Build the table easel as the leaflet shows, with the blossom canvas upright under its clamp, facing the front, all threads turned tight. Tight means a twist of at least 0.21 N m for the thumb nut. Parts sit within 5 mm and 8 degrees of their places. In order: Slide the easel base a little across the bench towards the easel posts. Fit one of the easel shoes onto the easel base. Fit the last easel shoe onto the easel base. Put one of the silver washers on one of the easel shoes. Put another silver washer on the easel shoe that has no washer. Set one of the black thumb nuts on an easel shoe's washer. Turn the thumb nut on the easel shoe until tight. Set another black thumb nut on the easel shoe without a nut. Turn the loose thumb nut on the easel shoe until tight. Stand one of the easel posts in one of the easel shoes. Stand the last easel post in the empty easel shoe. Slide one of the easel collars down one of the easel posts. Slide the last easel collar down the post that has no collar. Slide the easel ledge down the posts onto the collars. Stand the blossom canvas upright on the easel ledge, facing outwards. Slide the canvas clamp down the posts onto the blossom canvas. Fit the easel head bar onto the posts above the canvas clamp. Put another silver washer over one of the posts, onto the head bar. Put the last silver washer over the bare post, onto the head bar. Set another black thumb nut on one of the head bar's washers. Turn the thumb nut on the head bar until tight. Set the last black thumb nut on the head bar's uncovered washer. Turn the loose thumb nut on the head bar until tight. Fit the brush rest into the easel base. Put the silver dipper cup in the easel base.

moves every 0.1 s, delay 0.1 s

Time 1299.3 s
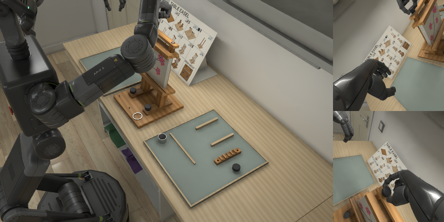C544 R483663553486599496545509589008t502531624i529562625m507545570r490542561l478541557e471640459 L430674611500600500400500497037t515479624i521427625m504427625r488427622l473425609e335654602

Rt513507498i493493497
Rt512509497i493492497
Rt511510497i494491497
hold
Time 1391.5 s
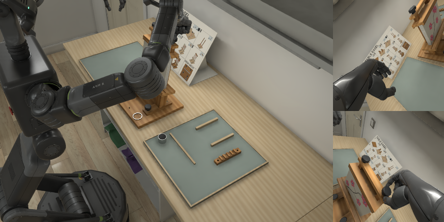C544 R502664523490599504546501589015t512527624i518568626m506545569r490542562l478540555e478638426 L430674611500600500400500497037t515479624i521427625m504427625r488427622l473425609e335654602

Rt503497500i498503500
Rt502496500i499504500
Rt497497500i503503500
Rt489500500i511500500
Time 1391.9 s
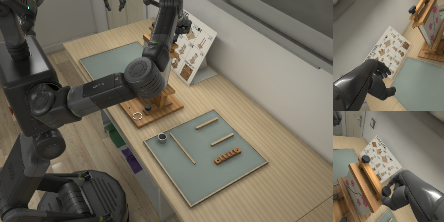C544 R502664523490599504546501589019t517524624i515571626m506545569r490542562l478540555e478638426 L430674611500600500400500497037t515479624i521427625m504427625r488427622l473425609e335654602

Rt483505500i516495500
Rt483508500i515492500
Rt491509499i508492499
Rt501510499i500491498
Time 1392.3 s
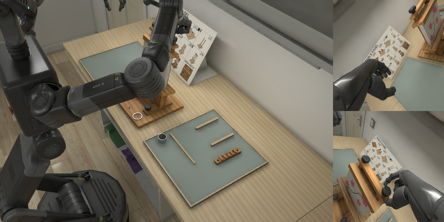C544 R502664523490599504546501589015t501526625i531567626m506545569r490542562l478540555e478638426 L430674611500600500400500497037t515479624i521427625m504427625r488427622l473425609e335654602

Rt507511499i494490498
Rt508509499i494490498
Rt509505500i495493498
Ri494494498
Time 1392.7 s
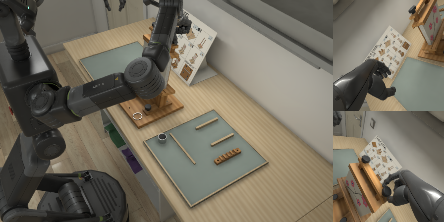C544 R502664523490599504546501589004t500534624i531561625m506545569r490542562l478540555e478638426 L430674611500600500400500497037t515479624i521427625m504427625r488427622l473425609e335654602

Rt510504499i493494497
Rt511505498i492494497
Rt513505498i492494497
Rt513507498i492493497
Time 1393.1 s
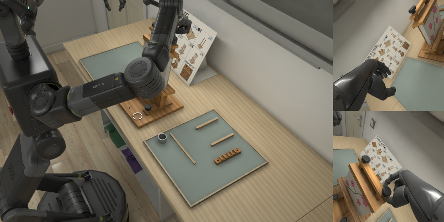C544 R502664523490599504546501589009t503530624i527564625m506545569r490542562l478540555e478638426 L430674611500600500400500497037t515479624i521427625m504427625r488427622l473425609e335654602

Rt513508498i493492498
Rt511509498i495490498
R499499499
Rt503498500i497501500
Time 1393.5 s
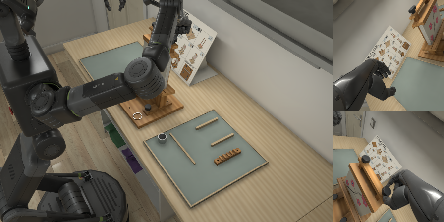C544 R502664523490599504546501589015t515527624i517568626m506545569r490542562l478540555e478638426 L430674611500600500400500498037t515479624i521427625m504427625r488427622l473425609e335654602

Rt502495500i499504500
Rt500496500i501504499
Rt492498500i507502499
Rt485503500i514497500
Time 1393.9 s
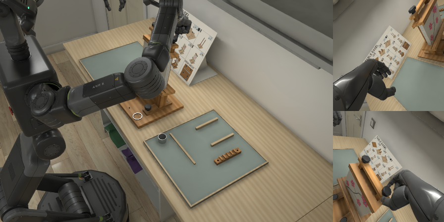C544 R501664523490599504546501589020t517523624i515571626m506545569r490542562l478540555e478638426 L430674611500600500400500497037t515479624i521427625m504427625r488427622l473425609e335654602

Rt482507500i517493500
Rt488509500i512491500
Rt497509499i503491499
Rt505510499i496490498
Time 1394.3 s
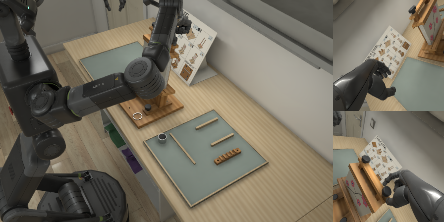C544 R501664523490599504546501589012t499528624i533566625m506545569r490542562l478540555e478639426 L430674611500600500400500497037t515479624i521427625m504427625r488427622l473425609e335654602

Rt508510499i493490498
Rt508506500i494493498
Rt509505500
Rt510505499i494494497
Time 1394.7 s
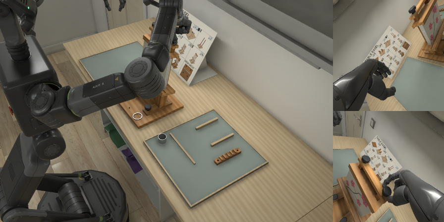C544 R501664523490599504546501589005t500534624i531561625m506545569r490542562l478540555e478639426 L430674611500600500400500497037t515479624i521427625m504427625r488427622l473425609e335654602

Rt511505499i493494498
Rt512505498i492494497
Rt513506498i492494497
Rt513508497i492493497
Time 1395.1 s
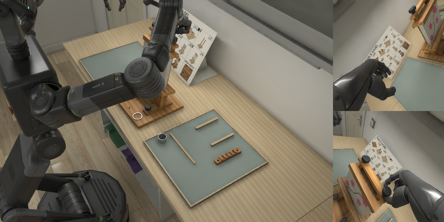C544 R501664523490599504546501589011t505529624i526565626m506545569r490542562l478540555e478638426 L430674611500600500400500497037t515479624i521427625m504427625r488427622l473425609e335654602

Rt512509498i493491498
hold
Rt505499500i497500500
Rt502496500i498503500
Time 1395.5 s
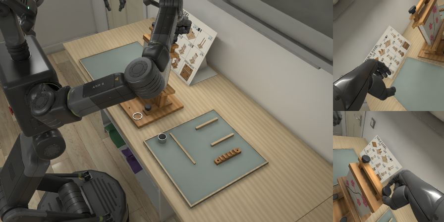C544 R502664523490599504546501589015t516527624i516568626m506545569r490542562l478540555e478639426 L430674611500600500400500497037t515479624i521427625m504427625r488427622l473425609e335654602

Ri499504499
Rt495497499i504503499
Rt487501500i512499500
Rt482506500i517494500
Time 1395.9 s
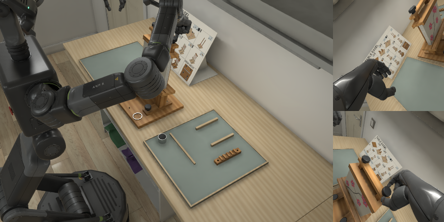C544 R501664523490599504546501589021t516523624i515572625m506545569r490542562l478540555e478638426 L430674611500600500400500497037t515479624i521427625m504427625r488427622l473425609e335654602

Rt485508500i515492500
Rt494509500i507492500
Rt502510500i498491499
Rt508511499i494489498
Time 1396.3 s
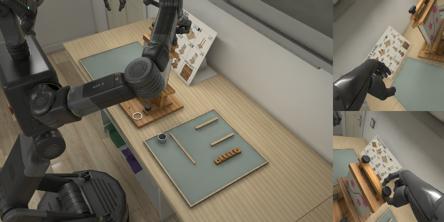C544 R501664523490599504546501589010t498530624i534564625m506545569r490542562l478540555e478638426 L430674611500600500400500497037t515479624i521427625m504427625r488427622l473425609e335654602

Rt509507500i494492498
Rt509505500
Rt509505499i494494497
Rt510505498i493494497
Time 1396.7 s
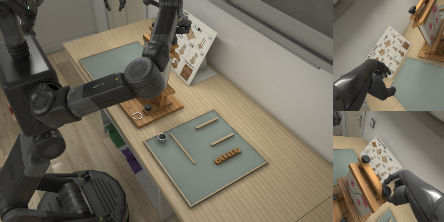C544 R501664523490599504546501589005t501533624i531561626m506545569r490542562l478540555e478638426 L430674611500600500400500497037t515479624i521427625m504427625r488427622l473425609e335654602

Rt512505498i492494497
Rt512506498i491494497
Rt513507498i492493497
Rt512508498i493491498
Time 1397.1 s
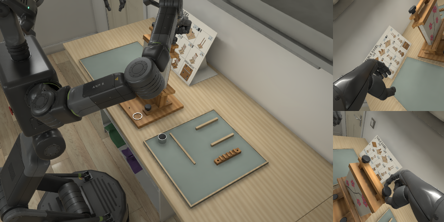C544 R501664523490599504546501589012t507529624i524566626m506545569r490542562l478540555e478639426 L430674611500600500400500497037t515479624i521427625m504427625r488427622l473425609e335654602

Rt510509498i495490498
Rt505500500i496499500
Rt503497499i498502499
Rt502495499i499504499
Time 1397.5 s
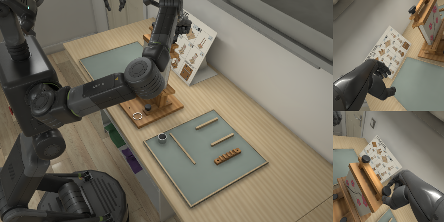C544 R502664523490599504546501589016t516526624i515569626m506545569r490542562l478540555e478639426 L430674611500600500400500497037t515479624i521427625m504427625r488427622l473425609e335654602

Rt498497500i502503500
Rt490499500i509501500
Rt483504500i515496500
Rt483508500i516492500
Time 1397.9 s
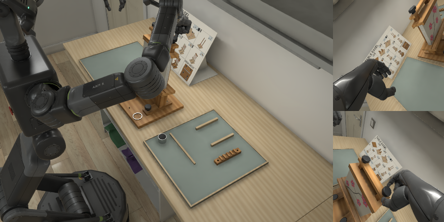C544 R501664523490599504546501589022t514522624i518572626m506545569r490542562l478540555e478638426 L430674611500600500400500497037t515479624i521427625m504427625r488427622l473425609e335654602

Rt490509500i510491500
Rt499510500i501491499
Rt506511500i495490498
Rt508510499i493490497
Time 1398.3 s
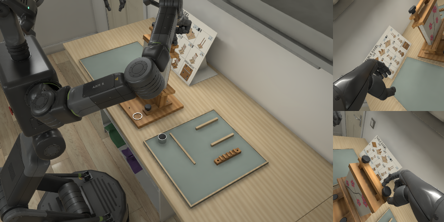C544 R501664523490599504546501589007t498532624i533562625m506545569r490542562l478540555e478638426 L430674611500600500400500497037t515479624i521427625m504427625r488427622l473425609e335654602

Rt509506500i495493498
Rt509505499i494493498
Rt511504499i494494498
Rt512504498i493494497
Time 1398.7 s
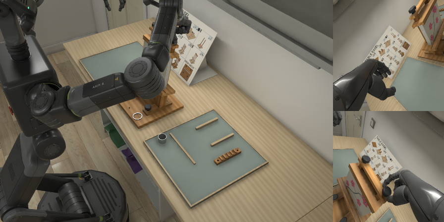C544 R501664523490599504546501589006t501533624i530562625m506545569r490542562l478540555e478638426 L430674611500600500400500497037t515479624i521427625m504427625r488427622l473425609e335654602

Rt512505498i492494497
Rt513507498i492493497
R499499498t512508498i492492497
Rt511509498i494491498
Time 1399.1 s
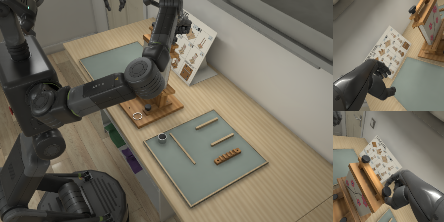C544 R502664523490599504546501589013t508528624i522567626m506545569r490542562l478540555e478639426 L430674611500600500400500497037t515479624i521427625m504427625r488427622l473425609e335654602

hold
Rt505498500i498501500
Rt503495500i498504500
Rt502496500i500504500
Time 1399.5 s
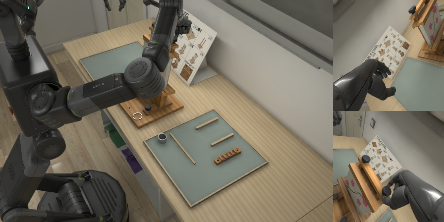C544 R501664523490599504546501589016t515526624i515569626m506545569r490542562l478540555e478639426 L430674611500600500400500498037t515479624i521427625m504427625r488427622l473425609e335654602

Rt494498500i506502500
Rt486502500i513498500
Rt482507499i517493499
Rt486509500i512491499
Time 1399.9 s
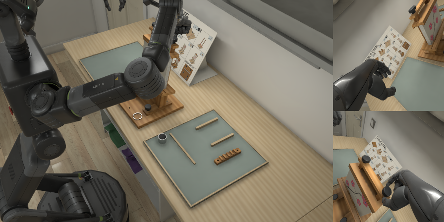C544 R501664523490599504546501589021t510523624i522572626m506545569r490542562l478540555e478639426 L430674611500600500400500497037t515479624i521427625m504427625r488427622l473425609e335654602

Rt495509500i505491499
Rt504510500i497491499
Rt508511499i494490498
Rt509506499
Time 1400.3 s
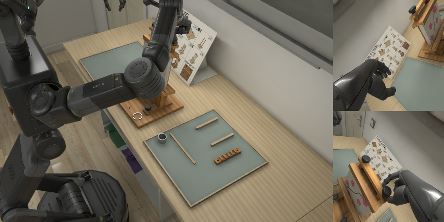C544 R501664523490599504546501589005t499533624i533561625m506545569r490542562l478540555e478639426 L430674611500600500400500497037t515479624i521427625m504427625r488427622l473425609e335654602

Ri495493498
Rt509505500i494494498
Rt510505499i493494497
Rt511505499i492494497
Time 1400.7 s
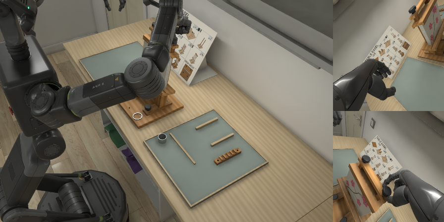C544 R501664523490599504546501589006t501532624i530562625m506545569r490542562l478540555e478639426 L430674611500600500400500497037t515479624i521427625m504427625r488427622l473425609e335654602

Rt512506498i492494497
Rt513506498i493493497
Rt512507498i494492497
Rt511508498i495491497
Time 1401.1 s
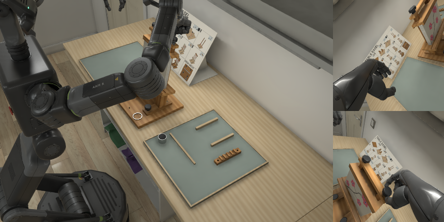C544 R501664523490599504546501589012t506529624i523566625m506545569r490542562l478540555e478639426 L430674611500600500400500497037t515479624i521427625m504427625r488427622l473425609e335654602

Rt506499500i497501500
Rt505496500i499504500
Rt504495500i500504500
Rt498497500i503502500
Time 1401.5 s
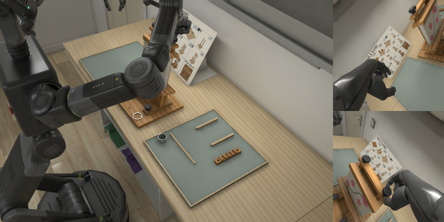C544 R501664523490599504546501589017t512525624i518570626m506545569r490542562l478540555e478639426 L430674611500600500400500497037t515479624i521427625m504427625r488427622l473425609e335654602

Rt491501500i509499500
Rt486506500i513495500
Rt487508500i512492500
Rt493508500i506492499
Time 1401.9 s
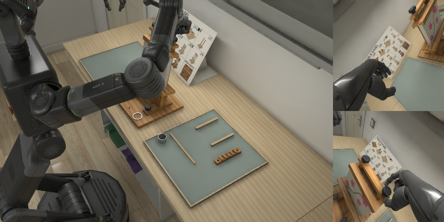C544 R501664523490599504546501589018t504524624i527570626m506545569r490542562l478540555e478639426 L430674611500600500400500498037t515479624i521427625m504427625r488427622l473425609e335654602

Rt502509500i499491499
Rt507510500i494490498
Rt508510499i493491498
Rt508506500i495493498
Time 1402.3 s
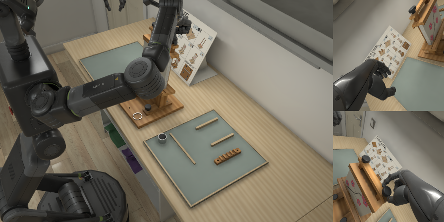C544 R501664523490599504546501589004t499534624i532561625m506545569r490542562l478540555e478639426 L430674611500600500400500497037t515479624i521427625m504427625r488427622l473425609e335654602

hold
Rt509505500i496493498
Ri495494498
Rt509505499
Rt510505499i495494497
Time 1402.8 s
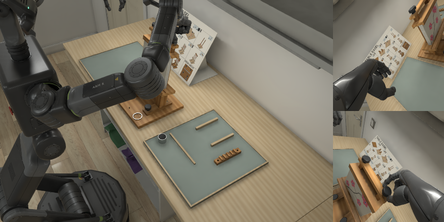C544 R501664523490599504546501589005t500533624i530562626m506545569r490542562l478540555e478639426 L430674611500600500400500497037t515479624i521427625m504427625r488427622l473425609e335654602

hold
Ri495494498
Rt510505500
Rt502496501i500503500
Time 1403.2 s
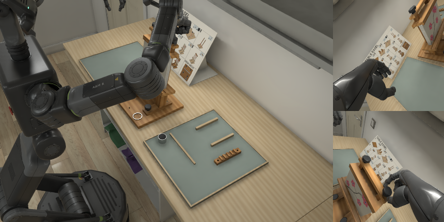C544 R501664523490599504546501589007t500532623i527563625m506545569r490542562l478540555e478639426 L430674611500600500400500497037t515479624i521427625m504427625r488427622l473425609e335654602

Rt501494501i503504500
Rt500495501
Rt498499500i504501500
Rt496502500i504498500
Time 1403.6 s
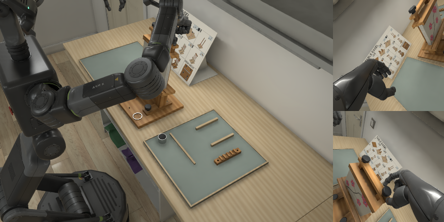C544 R502664523490599504546501589014t501527624i530567625m506545569r490542562l478540555e478639426 L431674611500600500400500497037t515479624i521427625m504427625r488427622l473425609e335654602

Rt496504500i504497500
Rt498504500i502496500
Rt502506500i498494499
Rt507508499i495491498
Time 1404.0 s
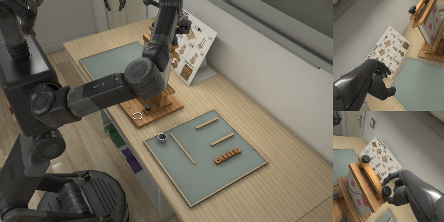C544 R501664523490599504546501589008t497531624i534564625m506545569r490542562l478540555e478639426 L430674611500600500400500498037t515479624i521427625m504427625r488427622l473425609e335654602

Rt508510499i493490498
Rt508506500i494493499
Rt508505500i495493498
hold
R500500498i496493498
Rt509505500
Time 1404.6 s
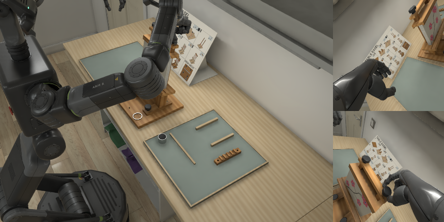C544 R501664523490599504546501589005t500533624i530561625m506545569r490542562l478540555e478639426 L430674611500600500400500497037t515479624i521427625m504427625r488427622l473425609e335654602

hold
Ri495493498
hold
hold
Rt501498500i500501499
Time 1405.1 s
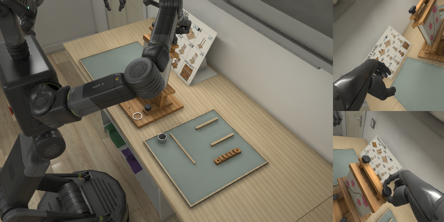C544 R501664523490599504546501589006t500533624i529562626m506545569r490542562l478540555e478639426 L430674611500600500400500497037t515479624i521427625m504427625r488427622l473425609e335654602

Rt500496500i503503499
Rt499496500i503504499
Ri503502500
Rt497500500i502500500
Rt497501500i502498500
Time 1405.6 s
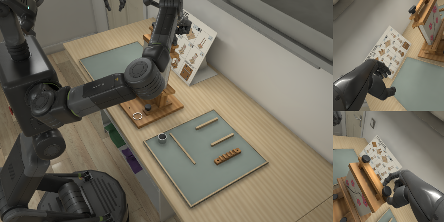C544 R502664523490599504546501589011t499529624i532566625m506545569r490542562l478540555e478639426 L431674611500600500400500498037t515479624i521427625m504427625r488427622l473425609e335654602

Rt498502500i502498500
Rt501504500i499496500
Rt506507500i496493499
Rt508510499i493490498
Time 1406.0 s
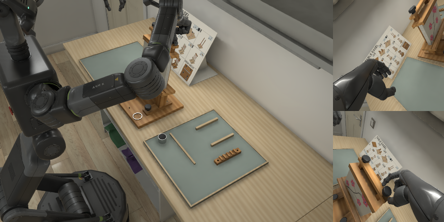C544 R501664523490599504546501589008t497531624i534563625m506545569r490542562l478540555e478639426 L430674611500600500400500498037t515479624i521427625m504427625r488427622l473425609e335654602

Rt509506500
hold
Ri496493498
hold
hold
Rt508505500i496493498
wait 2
Ri496493498
Rt506508499i495492497
Rt503504500i498496499
Rt499499500i502501500
Rt498496500i504503500
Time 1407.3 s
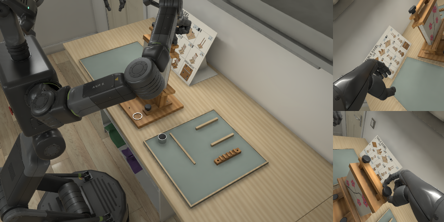C544 R501664523490599504546501589005t499533624i531562625m506545569r490542562l478540555e478639426 L430674611500600500400500497037t515479624i521427625m504427625r488427622l473425609e335654602

Rt501494500i500505500
Rt507492500i493507500
Rt513492500i487508500
Rt515494500i486506500
